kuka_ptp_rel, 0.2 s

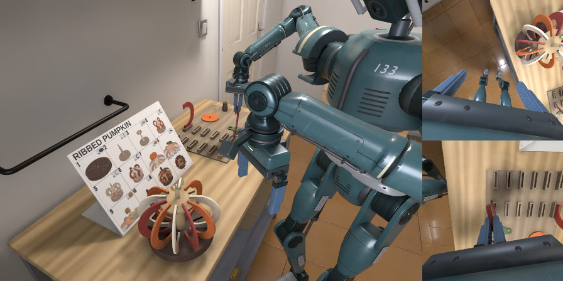R joints 66 124 -94 128 -89 57 130, 197 -476 188, 12 9 -99, 78 -62 4, 6. L joints 91 29 -78 93 -89 102 -116, 477 110 327, 0 0 -100, 0 -100 0, 110. Torso joints 471. Base. Camera 734 459 719, -34 -77 -54, -91 41 -1

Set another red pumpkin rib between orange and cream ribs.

R: PTP_REL {A1 -0.01, A2 -2.22, A3 1.61, A4 4.28, A5 -3.47, A6 1.24, A7 -9.29}
R: GRIP(0.0)
L: PTP_REL {A1 0.13, A2 0.01, A3 0.08, A4 -0.04, A5 0.12, A6 0.12, A7 -0.03}
SET_torso({t1 -1.4})
